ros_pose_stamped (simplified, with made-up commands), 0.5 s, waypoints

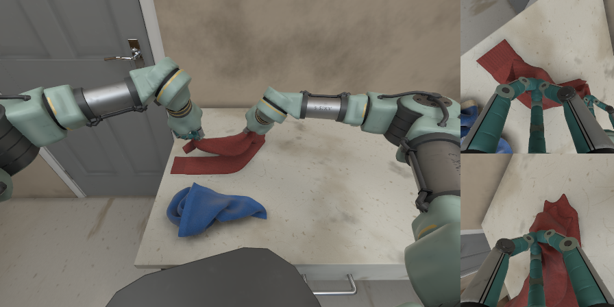R 661 -254 861, 68 -4 -73, -73 4 -68, 0, tips 0 -6 147, 8 1 147, -7 1 147. L 610 -40 905, 44 -16 -88, 84 -29 47, 0, tips 0 4 148, 6 -3 146, -6 -4 148. Base. Head -15 42. Camera 107 -23 1271, 71 -19 -67, -26 -97 0
right_pose: {position: {x: 0.6614, y: -0.2540, z: 0.8613}, orientation: {x: -0.639, y: 0.677, z: -0.266, w: 0.251}}
right_gripper: {position: 0.0000}
right_thumb: {thumb_x: 0.0000, thumb_y: -0.0060, thumb_z: 0.1475}
right_index: {index_x: 0.0075, index_y: 0.0011, index_z: 0.1467}
right_middle: {middle_x: -0.0065, middle_y: 0.0009, middle_z: 0.1468}
left_pose: {position: {x: 0.6104, y: -0.0402, z: 0.9045}, orientation: {x: 0.791, y: 0.563, z: 0.137, w: 0.198}}
left_gripper: {position: 0.0000}
left_thumb: {thumb_x: 0.0000, thumb_y: 0.0036, thumb_z: 0.1476}
left_index: {index_x: 0.0065, index_y: -0.0028, index_z: 0.1462}
left_middle: {middle_x: -0.0058, middle_y: -0.0040, middle_z: 0.1476}
base: {forward: 0.0000, left: 0.0000, turn_left: 0.000}
head: {pan: -0.262, tilt: 0.733}

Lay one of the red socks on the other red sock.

right_pose: {position: {x: 0.6453, y: -0.2359, z: 0.8509}, orientation: {x: -0.639, y: 0.677, z: -0.266, w: 0.251}}
right_gripper: {position: 0.0419}
right_thumb: {thumb_x: 0.0000, thumb_y: 0.0236, thumb_z: 0.1262}
right_index: {index_x: -0.0270, index_y: -0.0151, index_z: 0.1158}
right_middle: {middle_x: 0.0285, middle_y: -0.0164, middle_z: 0.1150}
left_pose: {position: {x: 0.5912, y: -0.0241, z: 0.9009}, orientation: {x: 0.791, y: 0.563, z: 0.137, w: 0.198}}
left_gripper: {position: 0.0426}
left_thumb: {thumb_x: 0.0000, thumb_y: -0.0261, thumb_z: 0.1260}
left_index: {index_x: -0.0253, index_y: 0.0153, index_z: 0.1172}
left_middle: {middle_x: 0.0277, middle_y: 0.0166, middle_z: 0.1150}
